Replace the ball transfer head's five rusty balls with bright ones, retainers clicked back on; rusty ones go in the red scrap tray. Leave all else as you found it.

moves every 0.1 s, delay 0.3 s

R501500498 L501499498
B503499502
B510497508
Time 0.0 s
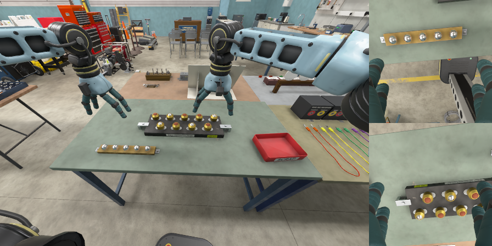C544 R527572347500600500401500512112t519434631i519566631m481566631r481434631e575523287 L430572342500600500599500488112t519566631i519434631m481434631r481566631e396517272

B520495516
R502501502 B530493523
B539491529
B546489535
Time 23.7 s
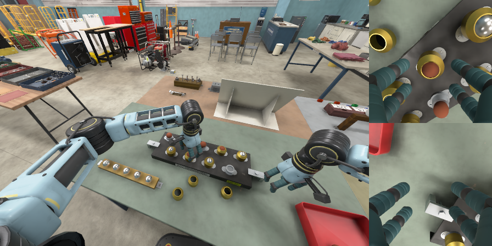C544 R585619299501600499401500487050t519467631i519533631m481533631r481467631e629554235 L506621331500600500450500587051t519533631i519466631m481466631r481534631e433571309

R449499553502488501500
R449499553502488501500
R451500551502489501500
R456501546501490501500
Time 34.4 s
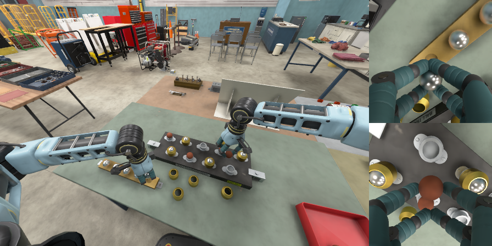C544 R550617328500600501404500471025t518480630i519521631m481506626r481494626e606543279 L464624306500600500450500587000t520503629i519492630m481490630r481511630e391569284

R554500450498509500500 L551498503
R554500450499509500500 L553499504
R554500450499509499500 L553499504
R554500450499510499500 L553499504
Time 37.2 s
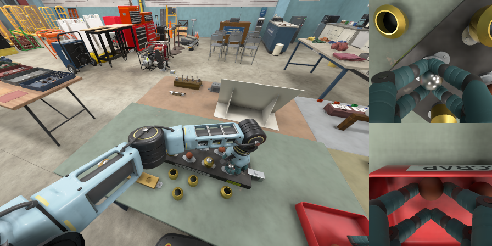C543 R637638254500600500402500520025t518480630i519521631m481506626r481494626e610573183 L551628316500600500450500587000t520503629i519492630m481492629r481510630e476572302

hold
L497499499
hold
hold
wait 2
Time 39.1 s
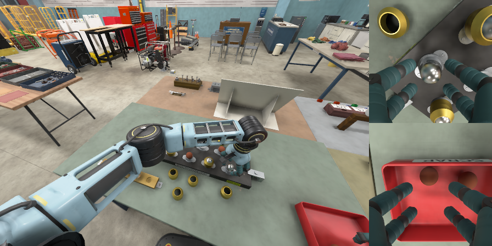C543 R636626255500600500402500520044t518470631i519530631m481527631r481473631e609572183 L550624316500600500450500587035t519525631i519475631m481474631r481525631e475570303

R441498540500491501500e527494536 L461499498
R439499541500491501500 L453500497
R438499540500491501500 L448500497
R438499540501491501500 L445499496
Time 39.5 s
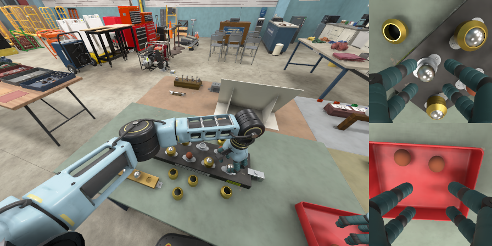C543 R622619265501600500401501513043t518471631i519530631m481529631r481471631e614571189 L545619316500600501450500587033t519525631i519476631m481475631r481524631e469569306

R438500540501491501500 L444499497
R438500539501491501500 L444500496
R438500539501491501500 L443500497
R437499539501491501500 L443500497
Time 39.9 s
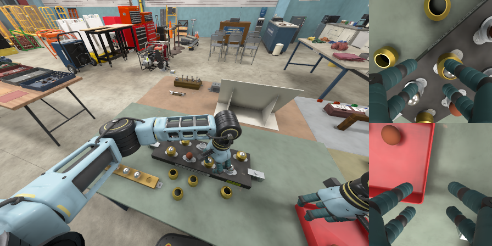C543 R602619278501600499400501503043t518471631i519530631m481529631r481471631e625565206 L529619315500600501450499587033t519525631i519476631m481475631r481524631e452571309

R437499539501491501500e489468589 L443500497
R437499539501491501500 L444500496
R437499538501491501500 L444500496
R436500537500491501500 L444500496
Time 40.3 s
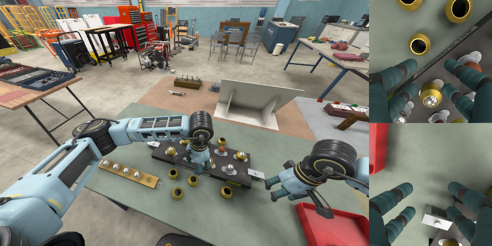C544 R581619291501600500400501492043t518471631i519530631m481529631r481471631e629555233 L510619314501600501450500587033t519525631i519476631m481475631r481524631e434572309

R436500537500491501500 L444500497
R435500537501491501500e451490564 L444500497
R435499537501491501500 L444500497
R435499537501491501500 L444500497
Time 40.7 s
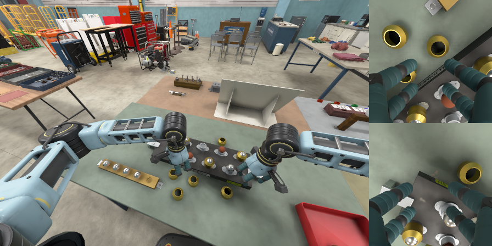C544 R561619304501600499402501482043t518471631i519530631m481529631r481471631e621547261 L492619312501600501450500587033t519525631i519476631m481475631r481524631e416572303

R435499536501491501500 L445500496
R436500536501491501500 L447500496
R437500535501491501500 L450500497
R440500534502492501500 L456502497
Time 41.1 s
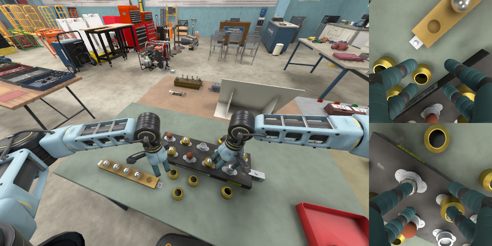C544 R539619316501600499404501472043t518471631i519530631m481529631r481471631e604544281 L473619311501600501450500587033t519525631i519476631m481475631r481524631e399570293

R444500530502492502500 L464505498
R456503523502494501500 L474513498
R469506516501496501500 L483521498
R484513510501498501500 L491524498
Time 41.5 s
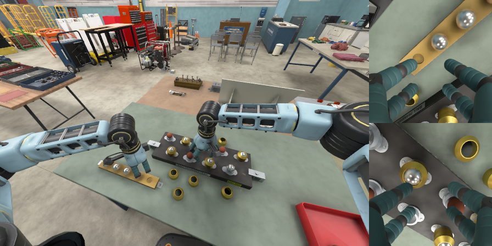C544 R518619328501600499407501462043t518471631i519530631m481529631r481471631e583546293 L456619310501600500450500587033t519525631i519476631m481475631r481524631e387565279

R493519505 L497522498
R499521501 L500514499
R500518499
R501511499
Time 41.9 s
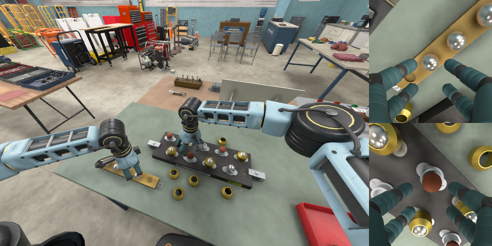C544 R506621334501600499410500457043t518471631i519530631m481529631r481471631e570550296 L449625310500600500450500587033t519525631i519476631m481475631r481524631e383564272

R501505499
hold
hold
hold
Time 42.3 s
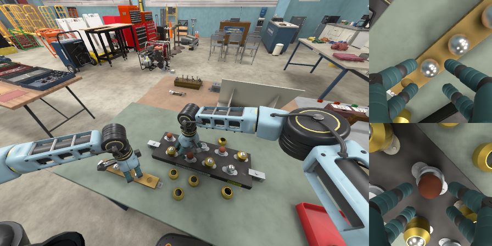C544 R505627335500600500410500457043t518471631i519530631m481529631r481471631e569553297 L449629310500600500450500587033t519525631i519476631m481475631r481524631e383565272

hold
hold
L502499498
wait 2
L502499499
hold
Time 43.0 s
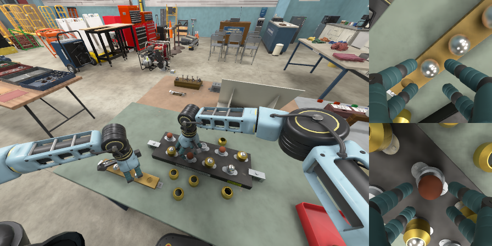C544 R505628335500600500410500457043t518471631i519530631m481529631r481471631e569553297 L449629310500600500450500587033t519525631i519476631m481475631r481524631e383565272

hold
hold
R501500499t501512500i500488500m500488500r500512500 L501507499t500495500i500504500m500505500r500496500
R501501499 L501514499
R501502499t500503500i500497500m500497500r500502500 L501519499t500495500i500504500m500505500r500496500
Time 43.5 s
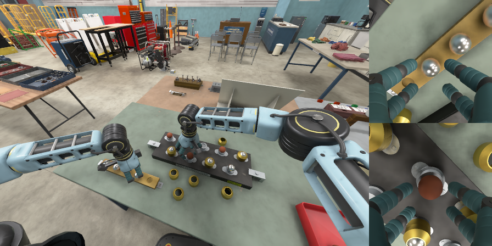C544 R505628335500600500410500457043t518471631i519530631m481529631r481471631e569553297 L449629310500600500450500587033t519525631i519476631m481475631r481524631e383565272

Rt500505498i500489496m500490497r500510497 L500517499t500495500i500504500m500505500r500496500
Rt500514494i500476490m500479491r500521491 L500513499t500495500i500504500m500505500r500496500
Rt500522491i500467483m500469484r500531484 L500508499t500495500i500504500m500505500r500496500
Ri500468484m500477487r500523487 L501504499t500495500i500504500m500505500r500496500
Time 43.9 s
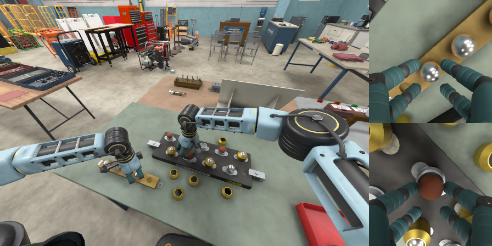C544 R505628335500600500410500457029t519478631i519523632m481521631r481479631e569553297 L449634310500600500450500587023t519519631i519480631m481480631r481520631e384567272

Rt500522491i500466483m500484491r500516491 Lt500495500i500504500m500505500r500496500
R501497499i500467484m500485492r500515492 Lt500495500i500504500m500505500r500496500
R501495499 Lt500499500i500504500m500499500r500496500
R501488499t500521492i500468485m500486493 Li500504500r500496500
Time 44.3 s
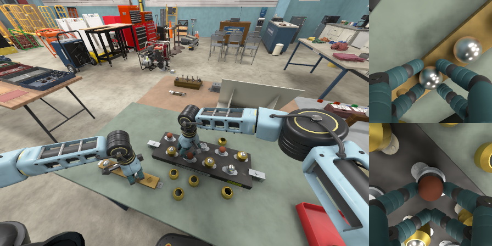C544 R505628335500600500410500457025t519480630i519521631m481505625r481495625e569554297 L449637310500600500450500587013t519513631i519484631m481486631r481516631e384568272

R503482498 Li500502500r500501500
R510474494500501500500t500520493i500469486m500487493r500514493 L501499499t500490496i500510495m500514494r500489495
R520471488500502500500t500519493r500513493 L501497499t500482491i500522488m500527487r500477488
R534476479500505500500i500469486m500488493r500512493 L501490499t500478487i500530481m500533480r500469481
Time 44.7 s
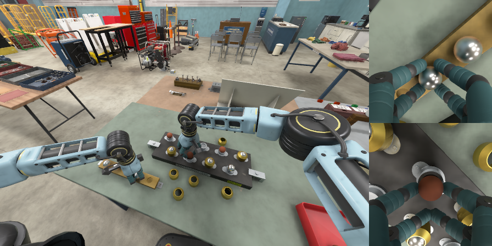C544 R505626335500600500410500457025t519480630i519521631m481506626r481495626e569553297 L449637310500600500450500587008t519512632i519488631m481485631r481513631e384568272

R547485471500507500500t500518493i500470487m500489494r500511494e548482484 L501480499t499482489i500527483m500530481r500471482
R557493466500508500500t500517494i500471488 L503468500t498484491i500525484m500528482
R562497463499509500500i500472488m500490495r500510495 L506459501m500526483
R563499462499509500500 L513457504
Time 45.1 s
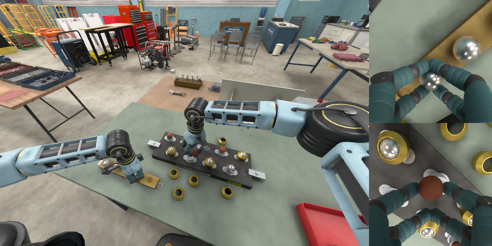C544 R513618331500600501408500460025t519480630i519521631m481506626r481495626e577548295 L449635310500600500450500587000t520504628i519493629m481493629r481510630e384568272

R564500461499509499500t500516494m500491495 L520461508e511495522
R564500462499509499500i500473488r500509495 L529474512
R564500461499510499500i500473489m500491496 L537486516
R564500462499510500500 L544494519
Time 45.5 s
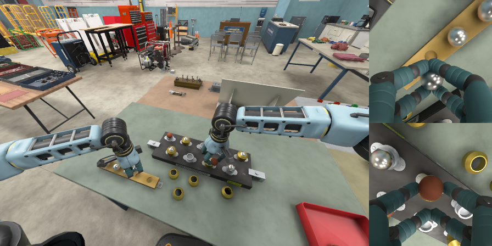C544 R533617320499600501405500469025t519480630i519521631m481506626r481495626e596543286 L451622311500600500450500587000t520504628i519493629m481493629r481510629e384565274

R564500461499510500500 L549498521
R564500461499509500500i500474489 L551499522
R563500461499509499500 L551499522
R563500461499509499500 L551499522
